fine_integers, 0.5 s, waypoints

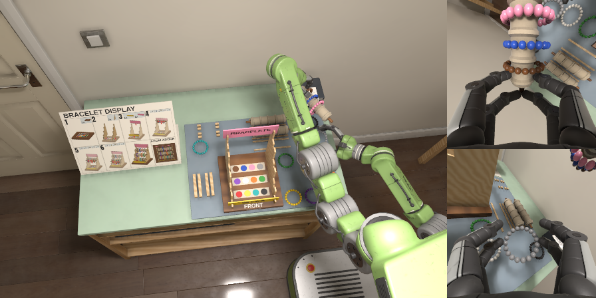R 558 161 151, 61 69 -38, 77 -43 47, 60, tips 19 -38 146, 18 38 147, -18 39 147, -18 -41 147. L 698 244 311, 24 -44 -87, -43 75 -50, 29, tips 18 23 145, 18 -22 146, -18 -7 140, -18 9 142. Base. Camera -45 622 1474, 41 -6 -91, -12 -99 1
55800,16073,15144,-19122,-15647,-16380,5984,1859,-3801,14649,1842,3783,14673,-1842,3901,14676,-1842,-4145,14664,69767,24376,31079,-7549,28186,-7612,2946,1813,2332,14546,1842,-2214,14572,-1842,-747,14040,-1842,872,14177,0,0,0

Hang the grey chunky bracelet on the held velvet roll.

49608,13397,23515,-11640,-20246,-20289,6059,1858,-3842,14640,1842,3848,14664,-1842,3024,14575,-1842,-2810,14565,69776,24392,31102,-7572,28197,-7626,1480,1764,-197,13443,1942,1285,12872,-1742,1553,12340,-1742,-428,13677,2,-2,0
